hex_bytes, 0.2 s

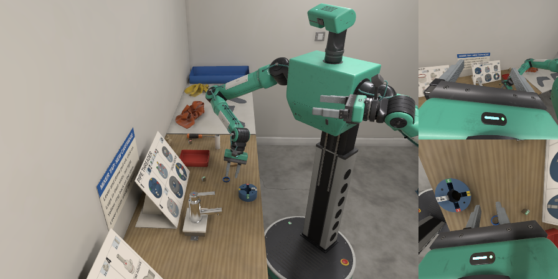R 75 948 1256, -22 95 -21, -98 -20 10, 35. L 323 408 876, -88 7 46, 46 7 88, 110. Base. Camera 1899, -2 51 86, 100 4 0

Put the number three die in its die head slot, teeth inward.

7709058207E47D8397A92800800800800800800000800800800
